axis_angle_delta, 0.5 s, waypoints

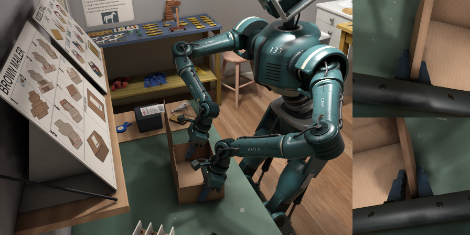R 463 -9 34, 45 -10 -89, -23 -97 -1, 20. L 511 221 23, 43 -10 -90, -25 -97 -1, 9. Base. Camera 850 1035 884, -28 -81 -52, -93 37 -9

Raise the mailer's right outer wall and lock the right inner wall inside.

right position: -0.1 -0.8 -1.4; rotation: -0.23 -0.65 0.73 0.6; gripper: 0.8
left position: 0.0 0.1 -1.1; rotation: -0.11 -0.97 0.23 1.6; gripper: 0.6
base: 0.0 0.0 0.0
